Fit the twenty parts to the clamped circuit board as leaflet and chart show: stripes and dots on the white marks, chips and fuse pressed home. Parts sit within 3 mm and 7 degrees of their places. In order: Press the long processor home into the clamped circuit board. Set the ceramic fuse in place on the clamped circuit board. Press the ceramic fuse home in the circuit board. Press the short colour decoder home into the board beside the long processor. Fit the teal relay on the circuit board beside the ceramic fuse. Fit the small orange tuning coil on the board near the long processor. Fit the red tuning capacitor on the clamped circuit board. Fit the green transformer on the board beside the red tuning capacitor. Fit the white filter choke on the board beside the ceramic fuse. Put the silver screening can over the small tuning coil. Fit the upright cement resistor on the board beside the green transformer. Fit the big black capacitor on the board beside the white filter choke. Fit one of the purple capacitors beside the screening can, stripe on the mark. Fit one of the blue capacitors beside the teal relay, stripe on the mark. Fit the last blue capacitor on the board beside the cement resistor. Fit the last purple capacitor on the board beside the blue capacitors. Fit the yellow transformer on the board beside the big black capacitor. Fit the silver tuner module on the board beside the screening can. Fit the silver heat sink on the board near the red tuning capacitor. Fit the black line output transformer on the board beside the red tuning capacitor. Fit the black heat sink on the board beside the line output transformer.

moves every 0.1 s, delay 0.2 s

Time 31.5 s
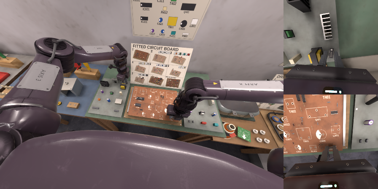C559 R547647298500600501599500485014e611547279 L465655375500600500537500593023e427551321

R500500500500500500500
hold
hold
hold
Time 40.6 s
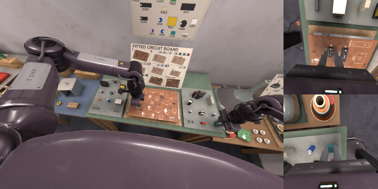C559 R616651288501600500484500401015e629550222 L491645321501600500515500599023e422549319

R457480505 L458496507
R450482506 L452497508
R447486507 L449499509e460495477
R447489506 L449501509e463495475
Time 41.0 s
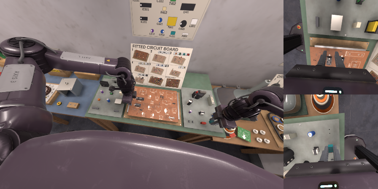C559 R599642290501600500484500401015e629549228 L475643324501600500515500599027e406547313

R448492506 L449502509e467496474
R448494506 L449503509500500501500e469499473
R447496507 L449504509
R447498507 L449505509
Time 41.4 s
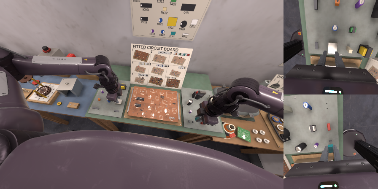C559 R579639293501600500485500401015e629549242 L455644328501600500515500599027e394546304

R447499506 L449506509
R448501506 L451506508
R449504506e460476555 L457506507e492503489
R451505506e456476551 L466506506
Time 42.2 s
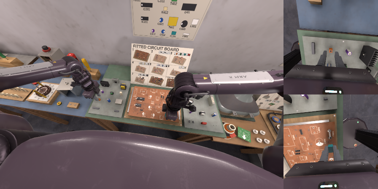C559 R536641299501600500485500401015e604544286 L420649335501600500515500599027e379548283

R497504500 L502500498
R499502499
L500499499
hold
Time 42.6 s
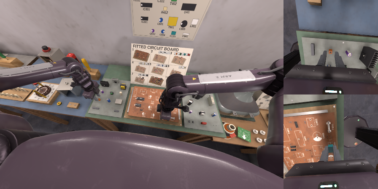C559 R531644300501600500484500401015e597547291 L420650335500600500515500599027e378548283

hold
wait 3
R502500499 L502499499
R503500499 L503499499
hold
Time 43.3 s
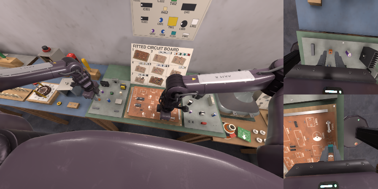C559 R531644300501600500485500401015e598547291 L420650335500600500515500599027e378548283

hold
hold
R501501499 L500501498
R501503499501500501500 L501503498
R501505499 L501504499
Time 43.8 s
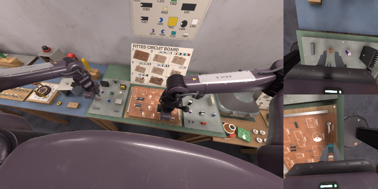C559 R531644300501600500484500401015e598547291 L420650335500600500515500599027e378548283

R501505499 L501505499
R501505499 L501506499500501500500
R501504499 L501506498
R500504499 L501506498
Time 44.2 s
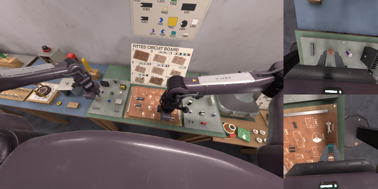C559 R531646300500600501485501401015e598548291 L420652335500600500515500599027e379548284

R501504499 L501505499
R501503499
L501500499
L501500499
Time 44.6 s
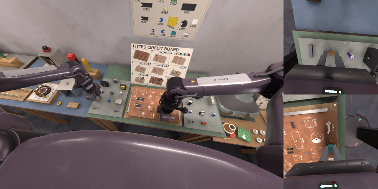C559 R531648300500600501485501401015e598549291 L420655335500600500516500599027e379549285

hold
hold
hold
R501500499
hold
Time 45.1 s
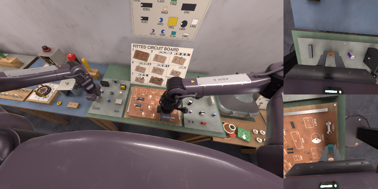C559 R531648300500600501485501401015e598549291 L420655335500600500516500599027e379549285

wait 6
R501500499500500500510 L500499499500500500481
hold
hold
hold
R500499499
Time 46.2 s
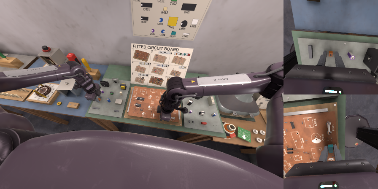C559 R531648300500600500485500401025e598549291 L420655335500600500516500599027e379549285

hold
hold
hold
R501499499 L501498499
R501497499 L501495499
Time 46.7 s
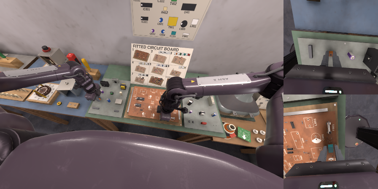C559 R531648300500600500485500401025e598549291 L420655335500600500516500599012e379549285

R502493498 L502490499
R504487498 L504483499
R509483498 L510477500
R521486496 L523473503
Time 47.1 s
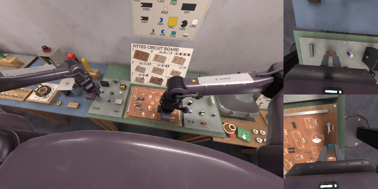C559 R532645300500600500485500401025e599548290 L421651335500600500516500599012e379548284

R533490494 L535472505
R542494494500499500500 L544476507
R547497493 L550482508e526490534
R548500492 L550488508
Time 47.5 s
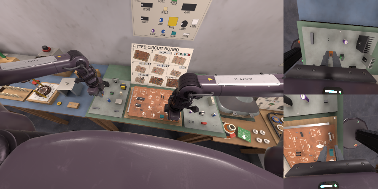C559 R542640299500600501485501401025e607545284 L432641337500600500516500599012e381547288

R547502492 L550492508e534491534
R547504492e522500457 L550496507e538490533
R547505493 L549498508e540494530
R547507493 L548502508e541499527
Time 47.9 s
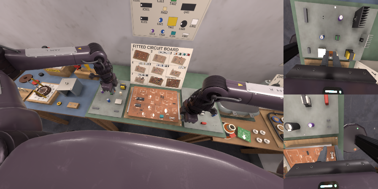C559 R563641296500600501485501401025e621545264 L454637341500600500516500599012e393543302

R547508493 L549504508500499500500
R545507493500499499500 L550505508
R542508493 L549506508
R535508494 L547507507
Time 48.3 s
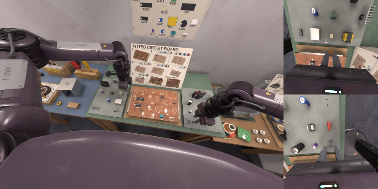C559 R584644293500600501485501401025e628546243 L475638345499600500515500599012e411541314

R526506495 L544507507
R514505497 L536507506
R506504499 L526507504
L515506503
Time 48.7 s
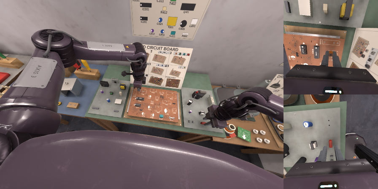C559 R598648291500600500486500401025e629549231 L498642349499600499515501599012e434546321

L506505501
R498499499
L499500499
hold
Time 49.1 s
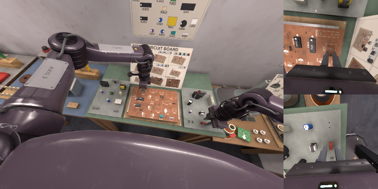C559 R599648291500600500486500401025e629549230 L502644350500600500515500599012e439548322

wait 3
R498499499 L497500499
R497499500 L496500499
hold
hold
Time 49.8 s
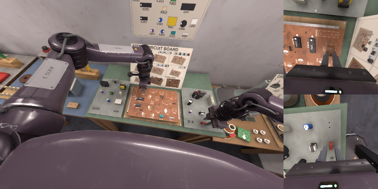C559 R598649291500600500486500401025e629549231 L502644350500600500515500599012e439548322

R499499499
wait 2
R499501499 L498501499
R499503499 L498503499
R499505499500501500500 L498505499
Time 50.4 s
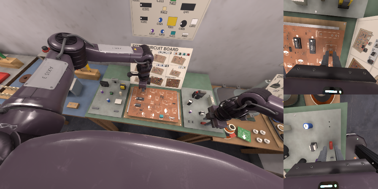C559 R598648291500600500486500401025e629549231 L502644350500600500515500599012e439548322

R499507499 L499505499
R499508499500501500500 L499504499
R499508499 L499504499
R499507499 L499504499
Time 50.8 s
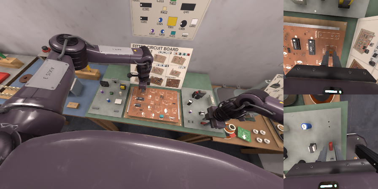C559 R598652291500600500485500401025e629549232 L502646350500600500515500599012e439549322

R499504499 L499503499e505499501
R499501500 L499502499
R499500499 L499501499
hold
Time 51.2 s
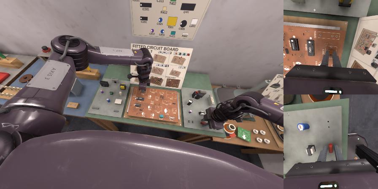C559 R598655291500600500485500401025e629549233 L502648350500600500515500599012e440549322

hold
hold
R499499500500500500483 L499501499500500500510
hold
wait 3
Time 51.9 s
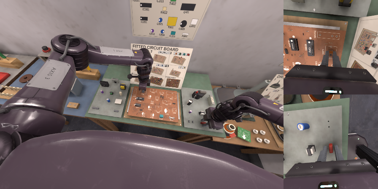C559 R598655291500600500485500401025e629549234 L502648350500600500515500599012e440549322

hold
R499499499
hold
R499498499 L498497499
R499494499500500500490 L498494499
R499490500 L498490499
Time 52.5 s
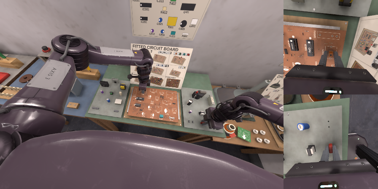C559 R598655291500600500485500401011e629549234 L502649350500600500515500599022e440549322

R497487502 L495485499
R491484506 L488483499500500500511
R480483515 L475487499
R471483524 L462492499
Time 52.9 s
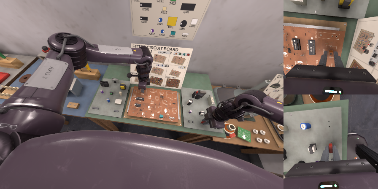C559 R598651291500600500485500401011e629549233 L501645350500600500515500599022e438547322

R465484530 L453496499500499499500
R462486532 L449500499
R462488532 L449502498e463496487
R463491532 L450503498
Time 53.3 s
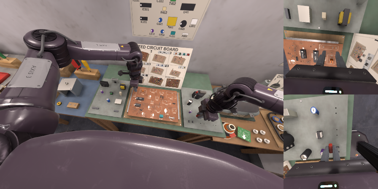C559 R587644301500600500485500401011e627547247 L486641350500600500515500599033e424545319

R463494532 L450505498500499501500
R462496532 L449507498
R462497532 L450507498
R462499532e466494540 L455507498
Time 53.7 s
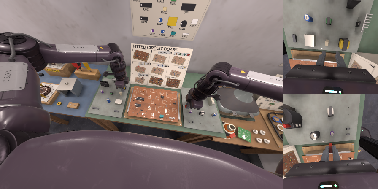C559 R568640318500600500485500401011e616545272 L461643349500600500514500599033e403544310

R462501532e462490538 L463508498
R464501532e460494534 L474507499500499500500
R466502531 L486505499e496499497
R468502529 L494503499
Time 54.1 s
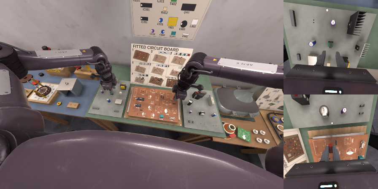C559 R552640332500600500485500401011e600542289 L443647349500600500513500599033e394545303

R474503523
R482504515 L501501499
R490502508
R497502502 L501499498
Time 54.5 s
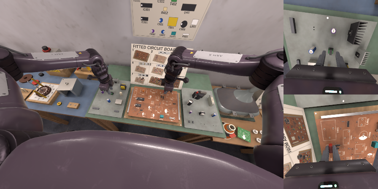C559 R539642344500600500485500401011e587545297 L441649349500600500513500599033e394545302

R500501500
R501501499
hold
hold
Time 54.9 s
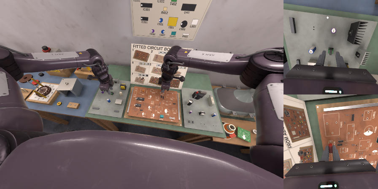C559 R537643346500600500485500401011e585545298 L441649349500600500513500599033e394545302

hold
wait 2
R502499498 L502499499
R503499498 L503499499
hold
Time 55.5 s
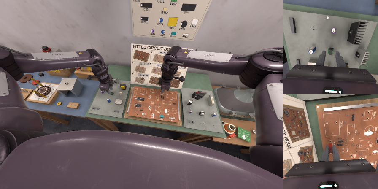C559 R537643346500600500485500401011e585545297 L441649349500600500513500599033e394545302

hold
hold
R500502498 L500501498500501500500
R500504498 L501504498500502500500
R501505499 L501506499500502500500
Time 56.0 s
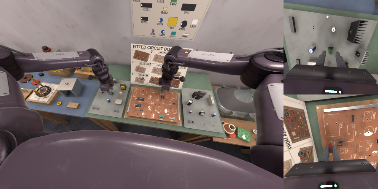C559 R537643346500600500485500401011e586545297 L441649349500600500513500599033e394545303

R501506499 L501507499
R501506499 L501508499
R501504499 L501508499
R500503499 L500506498
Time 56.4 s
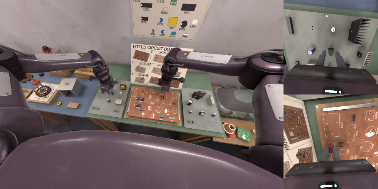C559 R537646346500600500485500401011e585547298 L441652349500600500515500599033e395547303

R500503498 L500504498
R501503498 L501502499
R501502499 L501501500
hold
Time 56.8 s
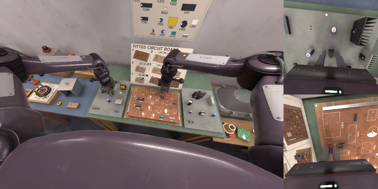C559 R537648346500600500485500401011e585548298 L441655348500600500515500599033e395548304

hold
R501500499500500500510 L501499499500500500479
hold
hold
hold
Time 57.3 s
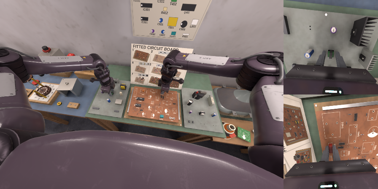C559 R537648346500600500485500401011e585548298 L441655349500600500515500599033e396548304

hold
hold
L501498498501500500492
R500495498 L501495498
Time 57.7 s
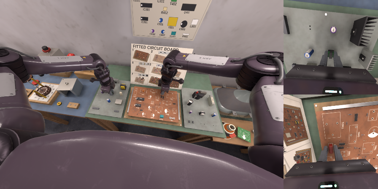C559 R537648346500600500485500401021e585548298 L441655349500600500515500599018e395548304

R501491498 L500491499
R504485497 L500485499
R509482494500500500514 L501481499
R520483488 L504479498
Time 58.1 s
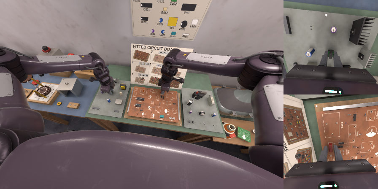C559 R537646346500600500485500401021e585547297 L441653349500600500515500599018e395547303

R530487481 L510477497
R539492476500499500500 L523478495
R544496473 L535480494e519491515
R546499472 L545483492e525492519
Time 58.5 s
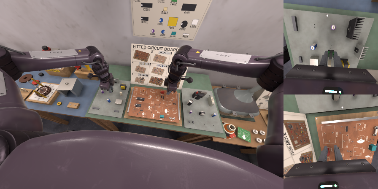C559 R550639338500600500485500401032e599543290 L446643348500600500515499599018e395544303

R546501472e532496468 L550487492e532495522
R545504472 L552492491
R544505472500499500500 L552495491
R544506472 L552498491e543497520
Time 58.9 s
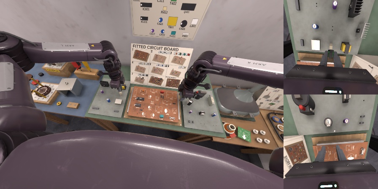C559 R567639328500600500486500401035e610541279 L464637345500600500515500599018e403540309

R544507473 L552499491e545491517
R544508473 L551501491e545496514
R542507474 L550504491
R534507478 L551505491
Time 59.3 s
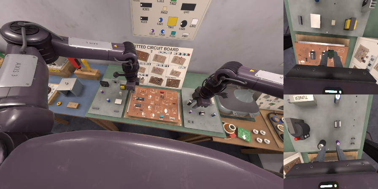C559 R589643315500600500486500401035e624543257 L490636341500600500515500599018e425539319

R525507483 L550505492
R515505490 L548506492
R506504495 L546506492
R501502498500499500500 L539506493e542505496
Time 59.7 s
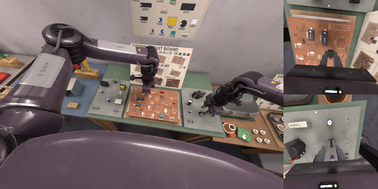C559 R601646307500600500486500401035e627545246 L512639338500600500515500599018e445543322

R499500499 L530505495
L517504496
L507503497
L501502499
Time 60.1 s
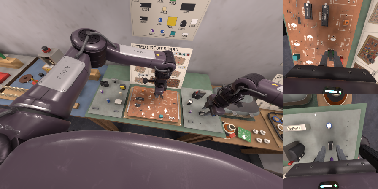C559 R601647307500600500487500401035e627546245 L526642335500600500515500599018e459545320

hold
hold
hold
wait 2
R497499500 L497499500
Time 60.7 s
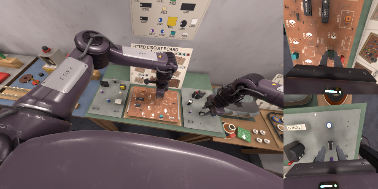C559 R601647307500600500487500401035e627546245 L527643335500600500515500599018e460546320

hold
hold
hold
R498502499500502500500 L499502499
R497506499500503499500 L498505499
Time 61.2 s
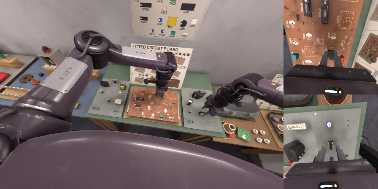C559 R601647307500600500487500401035e627546246 L527643336500600500515500599018e459546320

R498508499 L498507499
R499509499 L498507499
R499509500 L499506499
R499509499 L499505499
